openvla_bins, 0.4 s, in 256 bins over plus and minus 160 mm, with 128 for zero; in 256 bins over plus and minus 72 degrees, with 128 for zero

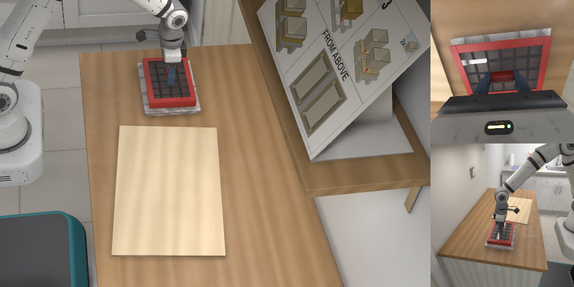R -137 -205 2071, -9 68 72, -17 -73 67, 49. Base. Camera 2303, 8 -68 -73

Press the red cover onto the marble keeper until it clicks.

127 130 131 128 128 128 92 128 128 128
